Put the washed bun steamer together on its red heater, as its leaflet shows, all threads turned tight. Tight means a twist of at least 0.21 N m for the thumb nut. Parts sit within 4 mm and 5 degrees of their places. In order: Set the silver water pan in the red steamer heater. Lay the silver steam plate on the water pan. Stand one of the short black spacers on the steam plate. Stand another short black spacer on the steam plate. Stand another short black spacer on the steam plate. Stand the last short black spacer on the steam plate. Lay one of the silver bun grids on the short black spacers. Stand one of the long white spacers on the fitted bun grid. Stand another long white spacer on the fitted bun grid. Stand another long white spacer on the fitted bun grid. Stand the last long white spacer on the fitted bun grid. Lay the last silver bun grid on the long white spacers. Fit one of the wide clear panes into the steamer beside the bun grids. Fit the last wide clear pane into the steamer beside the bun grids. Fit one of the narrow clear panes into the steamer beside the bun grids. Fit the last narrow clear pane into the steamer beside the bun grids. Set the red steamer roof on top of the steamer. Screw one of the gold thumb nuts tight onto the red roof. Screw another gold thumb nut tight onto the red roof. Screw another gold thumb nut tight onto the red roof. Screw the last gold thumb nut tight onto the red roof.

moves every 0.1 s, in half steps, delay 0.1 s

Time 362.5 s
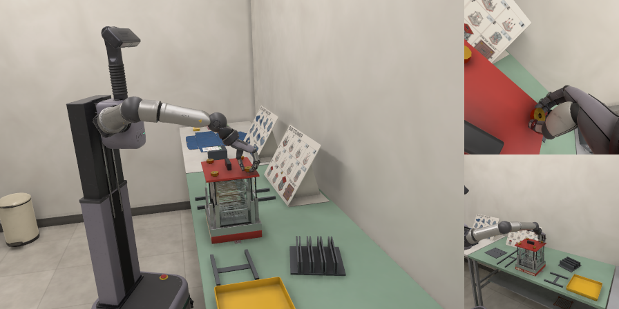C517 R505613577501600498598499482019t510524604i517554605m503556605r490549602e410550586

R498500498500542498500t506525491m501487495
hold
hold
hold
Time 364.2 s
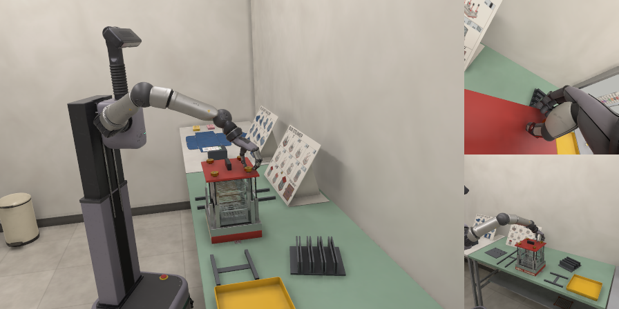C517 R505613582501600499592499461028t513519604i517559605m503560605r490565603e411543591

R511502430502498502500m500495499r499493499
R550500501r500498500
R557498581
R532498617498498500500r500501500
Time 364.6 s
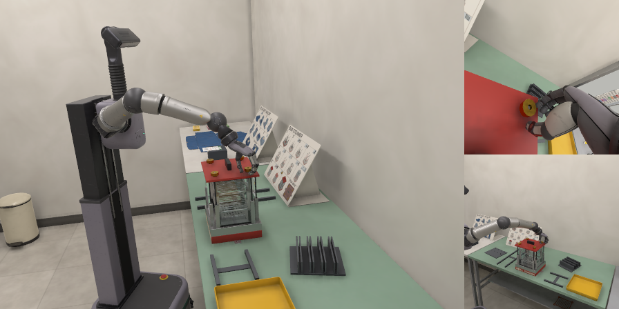C517 R506614572500600500592500461029t510517605i518559605m503559605r489559602e414549590

R481498574t507506500
R438500497498498500500e448464473
R437498421500498500500
R464500389502496500500
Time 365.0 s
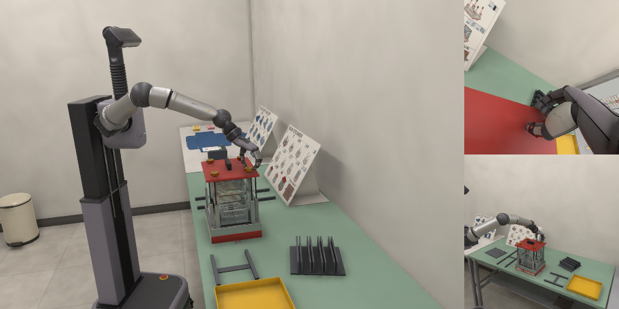C517 R505613582501600499593499463028t513519604i518559605m503560605r490566603e411544591

R513502430r500493499
R550500501m500496499r500498500
R555496583500498500500
R528498618
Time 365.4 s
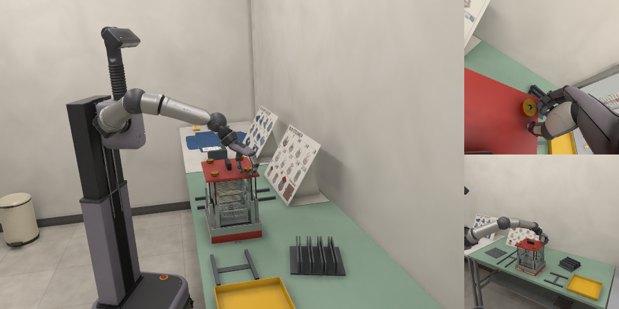C517 R506614572500600500593500464029t510518604i518559605m503559605r489559602e414549590

R479498574500498498500e484456512
R440500495498498500500
R441498419500498500500
R468500389
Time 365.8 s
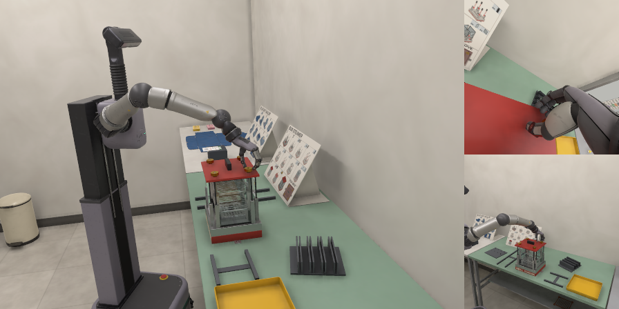C517 R505613582501600500594499466027t513519604i518559605m503559605r490565603e410544590

R513502432500498502500r500494498
R550500503r500498499
R551498583500496500500
R526498618r500501500e525472546
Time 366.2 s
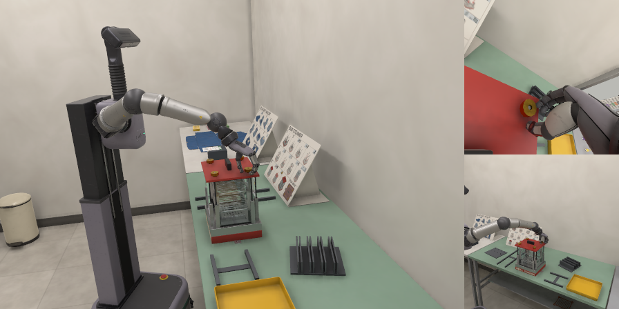C517 R507614573500600500594500467029t510518604i518559605m503559605r490559602e414550590

R477498574e482458508
R440498493500498500500
R443498417
R472500386500498500500r500498500
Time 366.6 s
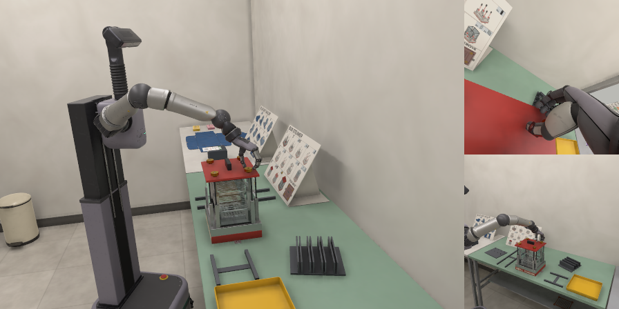C517 R505613582501600500595499469027t513519604i518559605m503560605r490566603e410545589

R517502432r500493499
R550502505500498500500r500498500
R549496585
R520498620e523468544
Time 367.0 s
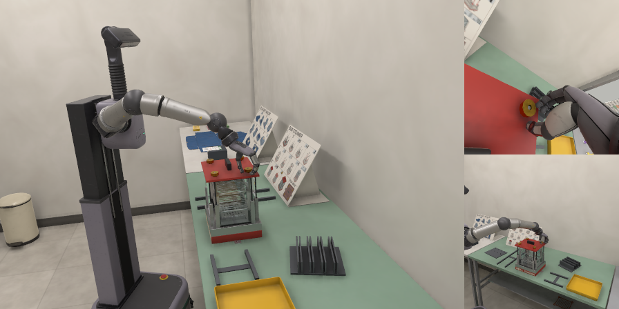C517 R507614572500600500595500470029t510518604i518559605m503559605r490559602e413550589

R473498574500498500500
R440500495498498500500t505506500
R447498415500496500500t501502500
R476498384
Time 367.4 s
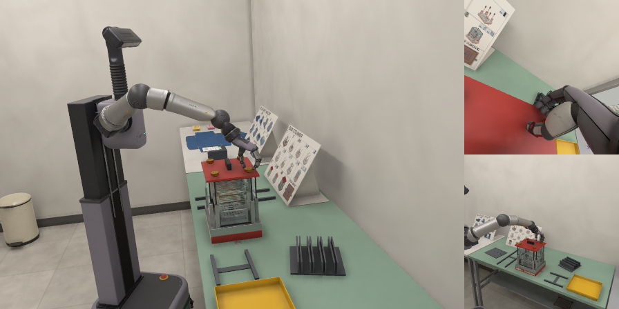C517 R505613582501600500596499471027t513520605i518559605m503559605r490566603e409545588

R517502430t499499500r499493499
R548502503
R543498571500498500500
R516498596r500501500
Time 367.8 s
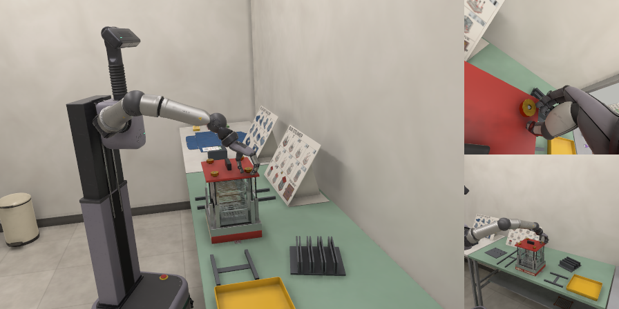C517 R507614572500600500596500472029t510518605i518559605m503559605r489559602e413551589

R495496580t507505500e496468516
R491498544t507508500e494480506
R492500514500500500500t502503500
Rt500501500
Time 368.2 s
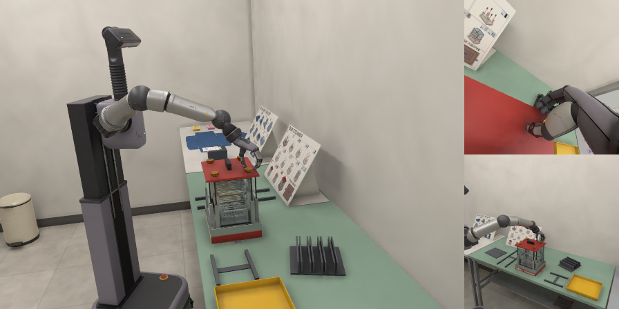C517 R507614584500600500596500473027t513519605i518559605m503559605r489560602e413547591

Rt499499500r500499500
hold
R494498502t499497500i500502500m500502500r500501500
R470498484500498500500r500502500
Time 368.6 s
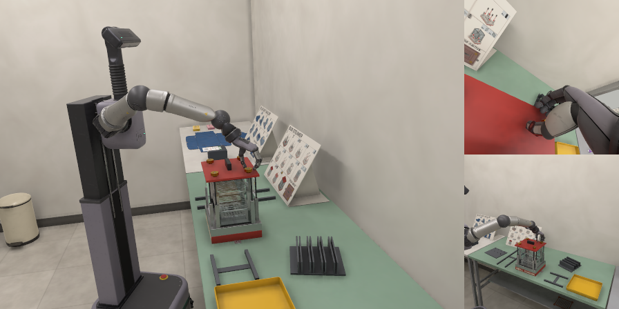C517 R507614584500600500596500473027t513520605i518559605m503559605r489560602e413547591

R449498459t500498500
R461496421
R486498398500498500500
R523500442r500496499
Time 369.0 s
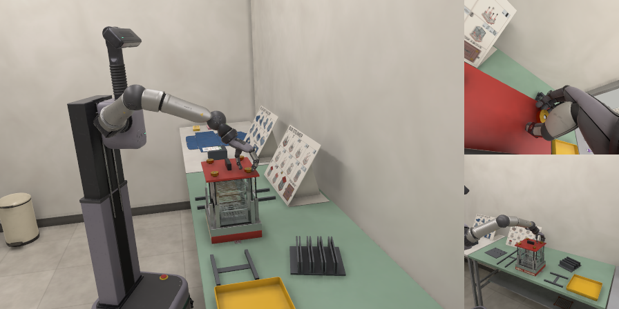C517 R503613577501600500597499475035t513517605i519563606m504567606r489563602e408548586

R552500511500498500500r500499500
R545498587
R516498620498498500500e519462540
R469496571t505505500
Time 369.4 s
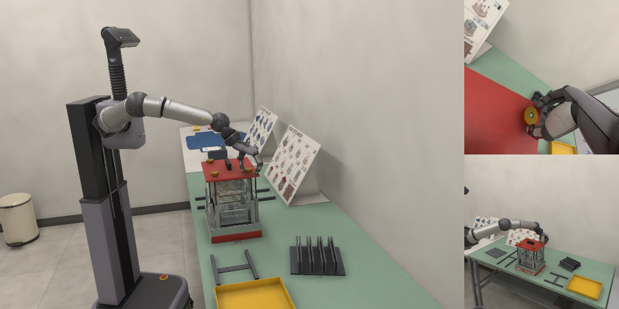C517 R508614577500600501597500476038t508511605i518561605m503561605r489562602e414549590

R438498489500498500500t503505500
R449498413t501502500
R482500386500496500500
R523502432r500493499
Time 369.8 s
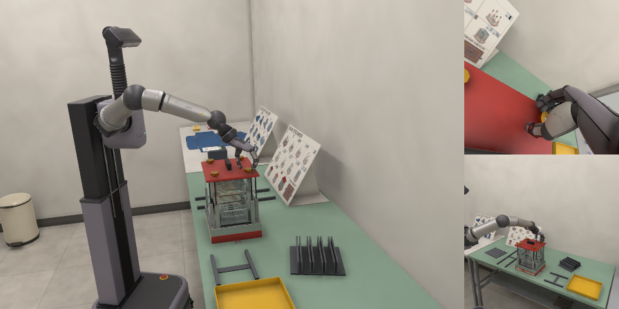C517 R503613578501600500598499478034t513518605i518561605m505566606r489565603e408548585

R550500505r500498500
R543498587500498500500
R510498620
R467496573500496500500e474456502
